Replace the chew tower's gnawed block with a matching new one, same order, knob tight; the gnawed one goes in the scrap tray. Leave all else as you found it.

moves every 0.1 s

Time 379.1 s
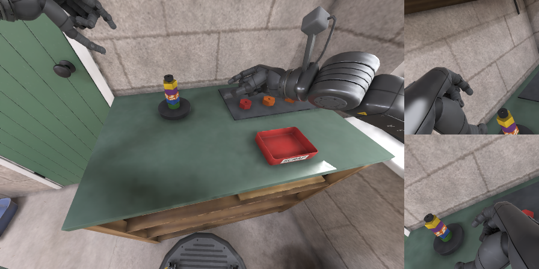C549 R521555338416550520525502597044t515506624i515587625m506544574r490540566l479539560e622552269 L443526350546581536467553422035t515488624i515419626m506456574r490460566l479461560e382563278 E502539

R497508506499504494500 L522511518494512514500
R498507506499504494500 L522510517495512514500
R497506506499504494500 L523510517495512513500
R498507507498504494500 L523510517495512513500
R498507507498503494500 L522510517495512513500
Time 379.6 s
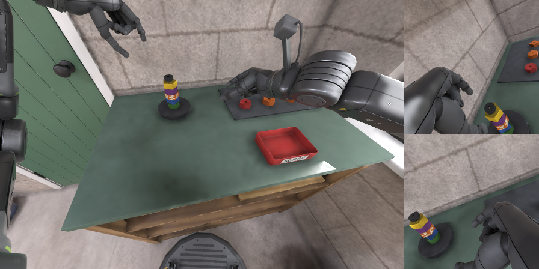C549 R519560342424560525532502595044t515506624i515587625m506544574r490540566l479539560e618550275 L454533359530594517438533429035t515488624i515419626m506456574r490460566l479461560e396555292 E502539

R497506506499503494500 L522510517495512513500
R498506506499504495500 L522510516495512514500e531476515
R498505505499503496500 L519509513496512514500
R498504504499502496500 L516508512496512513500
R498503503500502496500e492494506 L514508511496511512500
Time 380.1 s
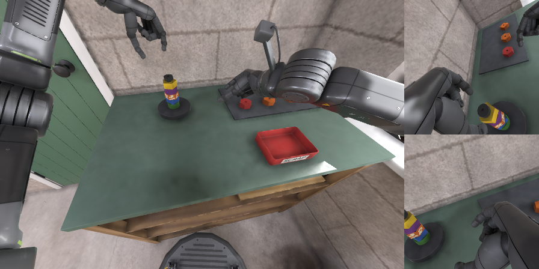C549 R518563346431567527537501593044t515506624i515587625m506544574r490540566l479539560e613549279 L464539367508600503418509444035t515488624i515419626m506456574r490460566l479461560e414543300 E502539

R499503503500502497500 L513513513497508509500
R499502502500502498500 L514521519
R498502502499501498500 L512525521
R498502502499501498500 L507520516500500500500
L502511508
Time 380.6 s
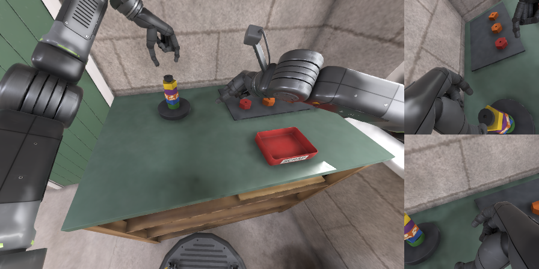C549 R518566348435570528540500592044t515506624i515587625m506544574r490540566l479539560e611547281 L470550376500600499413500450035t515488624i515419626m506456574r490460566l479461560e427541304 E502539

L500504502
hold
hold
hold
hold
hold
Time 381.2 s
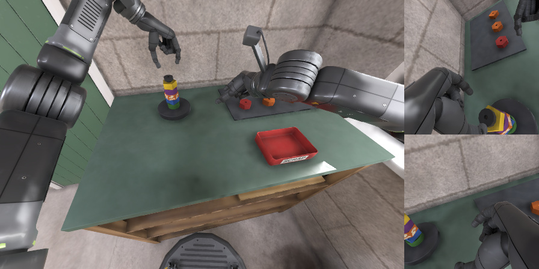C549 R518566348435570528540500592044t515506624i515587625m506544574r490540566l479539560e611547281 L470551377500600500414500450035t515488624i515419626m506456574r490460566l479461560e427541304 E502539

R500498498 L499498497
hold
L499498498
hold
hold
L499504500t500498500i500503500
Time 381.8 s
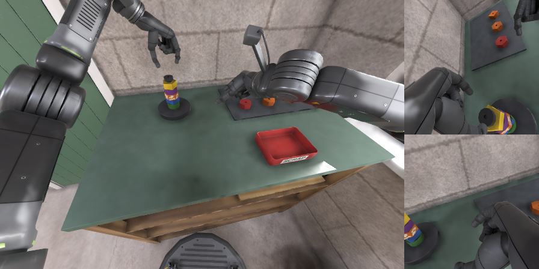C549 R518566348435570528540500592044t515506624i515587625m506544574r490540566l479539560e611547281 L470551377500600500414500450035t515488624i515419626m506456574r490460566l479461560e427541304 E502539

L497511500t500495500i500505500
L495517501t501480497i502519497m500500497r500500498l500500498
R499499499 L494520502t500499500i500502500m500500499r500500499l499500500
L496520502t499503500i499496500m500500501l500500501
L498517500t499508501r500500501l500500501
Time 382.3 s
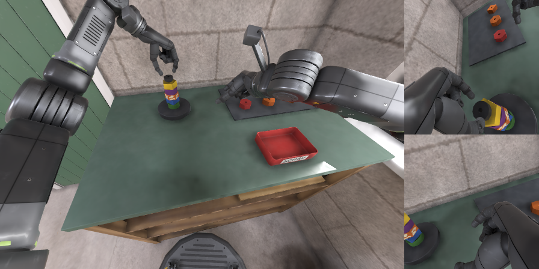C549 R518566348435570528540500592044t515506624i515587625m506544574r490540566l479539560e611547281 L468560378500600500414500450025t515481624i516426625m506457573r490460565l478461559e424548304 E502539

L499513499501499500500m500500501
L500510498
L500505498500500500500
L500501499
L500499499
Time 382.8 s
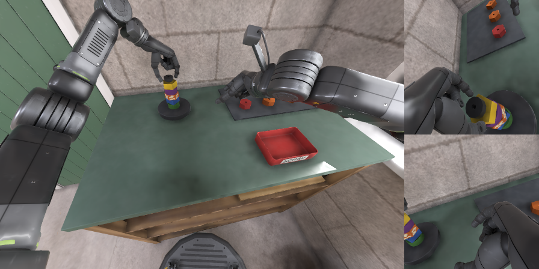C549 R518566348435570528540500592044t515506624i515587625m506544574r490540566l479539560e611547281 L468565378500600500414500449029t515484624i515423625m506457574r490460566l478461560e422552304 E502539

hold
Lt500496500i500502500
Lt500494500i500504500
Li500504500
Lt500495500i500504500
Lt500496500i500504500
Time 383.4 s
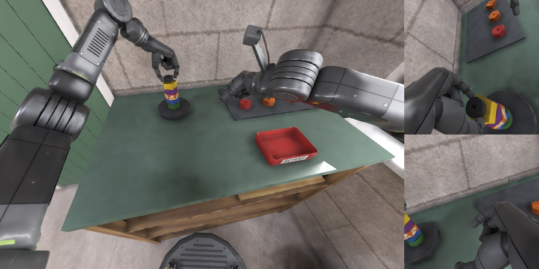C549 R518566348435570528540500592044t515506624i515587625m506544574r490540566l479539560e611547281 L468565378500600500414500449021t515478624i515427625m506457574r490460566l478461560e422552304 E502539

Lt500496500i500504500
L500499499t500501500i500504500
Li500504500
Li500504500
L500499499500495500500t500494499i500504499
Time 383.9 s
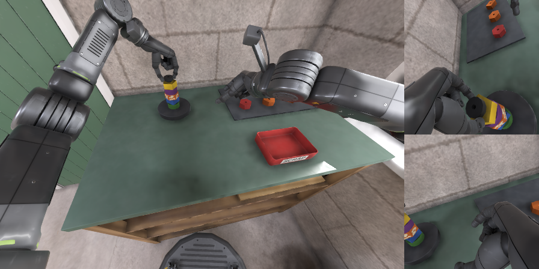C549 R518566348435570528540500592044t515506624i515587625m506544574r490540566l479539560e611547281 L468565378500600500414500449019t515478625i515431625m506457574r490460566l478461560e422552304 E502539

L500499498500487500500t502483496i502514496m500500497r500499498l500499498
L499499498500478500500t502473492i503523492r500500497l501500497
L500499498500471500500t504471491i504525491m500500497r500500497l501499497
L500499499500465500500i504526491m500500497r500500497l501499497e488501496
L500499499500461500500t505472491m500500497r500500497
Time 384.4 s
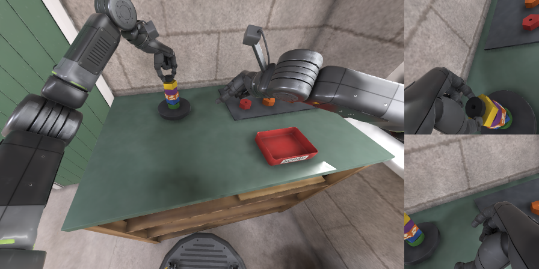C549 R518565348435570528540500592044t515506624i515587625m506544574r490540566l479539560e611547281 L468565378500600500443500418015t513475624i517433625m506457570r490460562l479460556e416554302 E502539

L500499499500459500500i502526490m500500497r500500497l500500498
L500499499500459500500t507472490m500500497r500500497l500500498
L501499499500461500500
L501499499500462500500m500500497r500499497l500499498
L501499499500469499500
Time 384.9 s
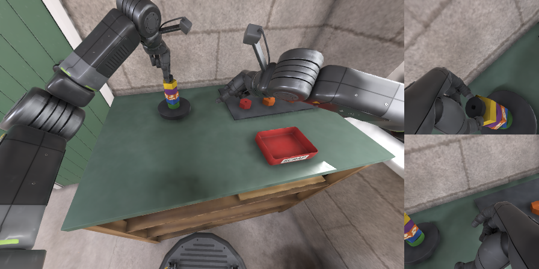C549 R518565348435570528540500592044t515506624i515587625m506544574r490540566l479539560e611547281 L468565378500600500513500401015t514475624i515433625m506456566r490460558l479459553e420551304 E502539

L501499500500476500500
L501498500500487500500m500499498r499499499l500499498
hold
hold
L500498498t504478494i503519494r500499500
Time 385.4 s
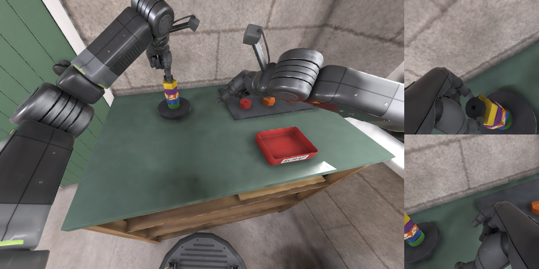C549 R518565348435570528540500592044t515506624i515587625m506544574r490540566l479539560e611547281 L468565378500600500535500406016t514475624i515433625m506456563r490458556l478458551e424550305 E502539

Lt501492499i501507499
L501498497t500501500i500499500r500501500l500500501
L502498495t500501500r500501500
L502498493t500502500i500499500e498497499
L501499491t500503500i500500499
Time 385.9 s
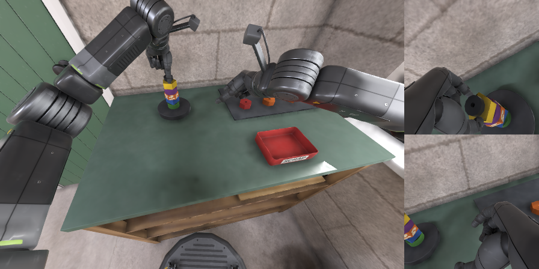C549 R518565348435570528540500592044t515506624i515587625m506544574r490540566l479539560e611547281 L468565376500600500534500406021t514477624i514426626m506455563r490459557l478458551e423550304 E502539

L496499487500500500500t500507500i501498500m500501502r500500501l501501501
L490499482t501508500i501497499m500501506r500502503l501502503
L492499477i501499499r500501506l501502505
L500499476m500500506
L510499481t500501500i501504500m500500506r500500503
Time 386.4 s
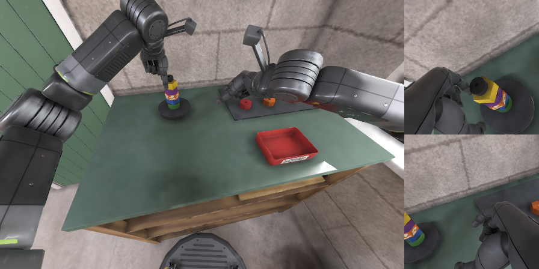C549 R518565348435570528540500592044t515506624i515587625m506544574r490540566l479539560e611547281 L466565367500600501535501406033t515485624i514418625m506457570r490460562l479460556e417552303 E502539

L517499487r500500502l500500502e506494502
L522499495i502504501r500500502e511488503
L524499504i503503501r500500502l500500502e516489504
L518500514r500500502
L510501520
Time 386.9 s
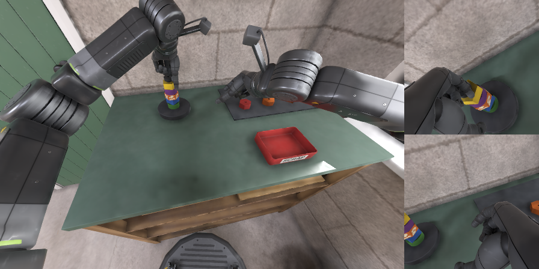C549 R518566348435570528540500592044t515506624i515587625m506544574r490540566l479539560e610547282 L475565369500600500535500406030t515485624i516425625m506457574r490460565l478460559e422548304 E502539

L498500520i500495500l501500501
L489498517i499495500
L482498510i499497500
L478498502
L477499493i498499500
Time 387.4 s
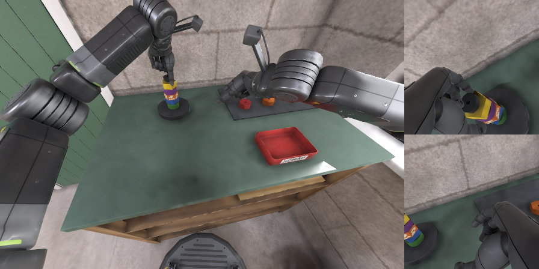C549 R518566348435570528540500592044t515506624i515587625m506544574r490540566l479539560e610547281 L469565375500600500534500406033t515485624i516418626m506457574r490460566l479460559e422547304 E502539

L481499485
L490499479i498504500
L500498478i499505500
L510498481i500504500
L518499487
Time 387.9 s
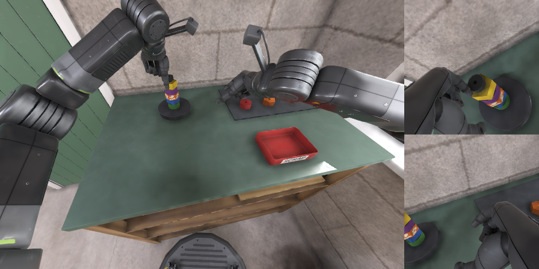C549 R518565348435570528540500592044t515506624i515587625m506544574r490540566l479539560e611547281 L468564366500600501535501406032t515485624i513420626m506457574r490460566l479460559e416549302 E502539

L521500496i501502500e515495505
L522500504i502501500
L518500513
L510500520i502496500
L499500521i501495500
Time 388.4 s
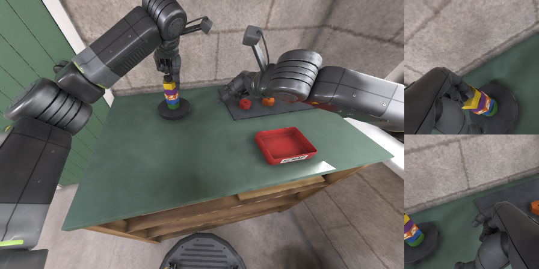C549 R518566348435570528540500592044t515506624i515587625m506544574r490540566l479539560e610547282 L476565371500600500534500406030t515485624i516424625m506457574r490460566l479460559e424547305 E502539

L489500518i500493500
L482498511i499497500
L479497503
L484498500
L492499498
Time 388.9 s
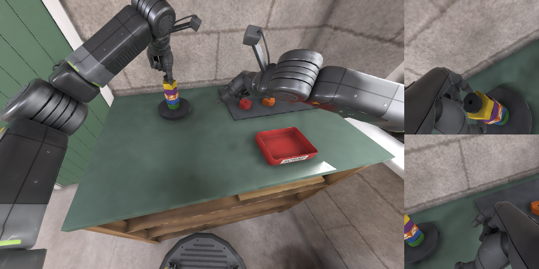C549 R518566348435570528540500592044t515506624i515587625m506544574r490540566l479539560e611547281 L469564375500600500534500406033t515485624i515418625m506457574r490460566l479460559e422547304 E502539

Li499503500
hold
Li499503500
Li500503500
L501499499i500503500
Li500504500
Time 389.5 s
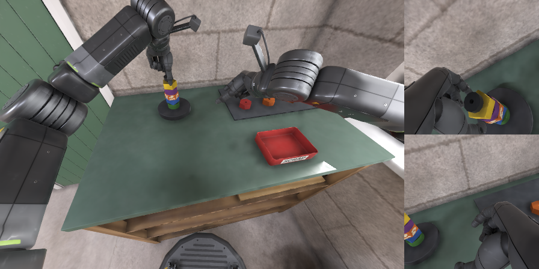C549 R518566348435570528540500592044t515506624i515587625m506544574r490540566l479539560e611547281 L469565375500600500534500406032t515485624i514420625m506457574r490460566l479460559e422548304 E502539

Li501504500
hold
Li501504500
Li501505500
L497499494
L491499488
L490499482i501506500
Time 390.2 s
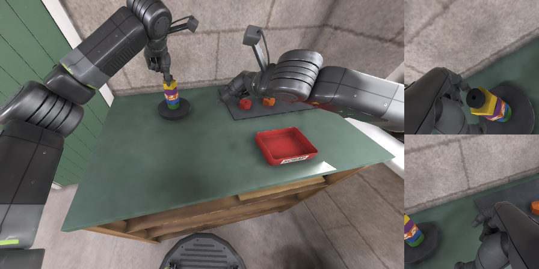C549 R518566348435570528540500592044t515506624i515587625m506544574r490540566l479539560e611547281 L466565373500600501534501406033t515485624i515418626m506457574r490460566l479460559e420548303 E502539

L495498477i501508500
L505498478
L515498482i501509499e503498501
L521499490e510496503
L524499499
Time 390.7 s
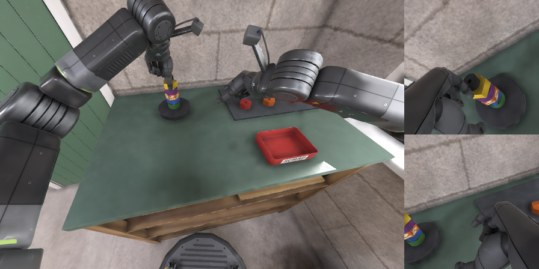C549 R518565348435570528540500592044t515506624i515587625m506544574r490540566l479539560e611547282 L471565365500600501535500406028t515485624i515428625m506457574r490460566l479460559e418549303 E502539

L520499509i501500500
L513499516i500497501
L503498518i499495501
L494498518i499495500
L485499514
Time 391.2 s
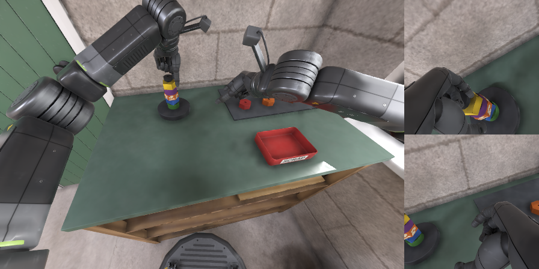C549 R518566348435570528540500592044t515506624i515587625m506544574r490540566l479539560e610547281 L475564374500600500534500406030t515485624i515424625m506457574r490460566l479460559e425547305 E502539

L479499507i499496500
L476499499i499496500
L477499489
L484499481
L494499477i499505500
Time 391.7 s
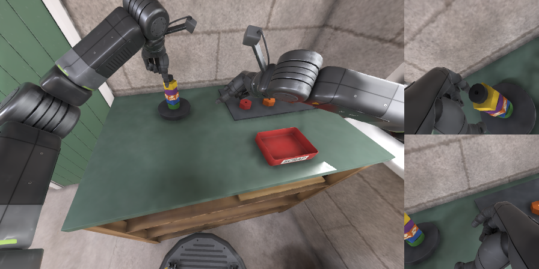C549 R518566348435570528540500592044t515506624i515587625m506544574r490540566l479539560e611547281 L466565370500600500534500406033t515485624i514417625m506457574r490460566l479460559e418549303 E502539

L505499478i500507500
L514499483e503497501
L521499491i501506500
L524499500i502505500
L521499509
